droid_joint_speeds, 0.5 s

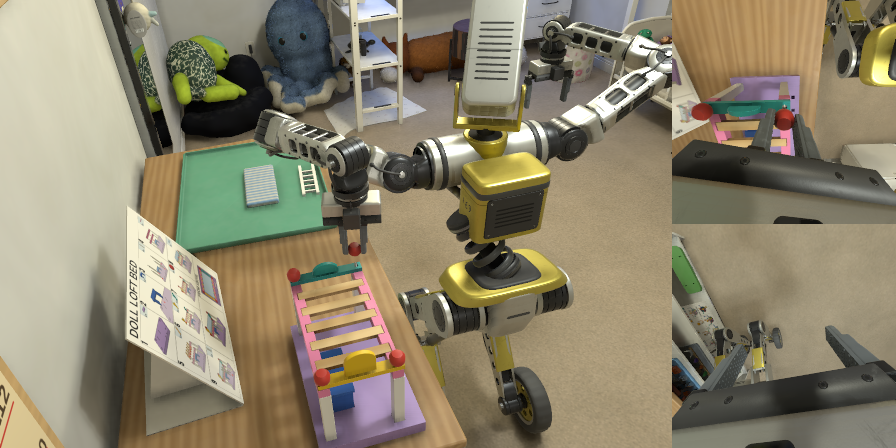R joints -5 115 28 116 -58 97 -145, 320 -338 220, 0 0 -100, 0 -100 0, 110. L joints 157 61 -1 117 54 99 141, -176 384 237, 0 0 -100, -26 -97 0, 25. Torso joints 235. Base. Camera -983 565 913, 79 -14 -60, -24 -97 -8

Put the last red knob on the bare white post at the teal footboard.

[0.00, 0.00, 0.00, 0.00, 0.00, 0.00, 0.00, 0.00, -0.08, 0.17, 0.06, 0.09, 0.14, 0.04, 0.42, 1.00, 0.000, 0.000, 0.000, 0.000]
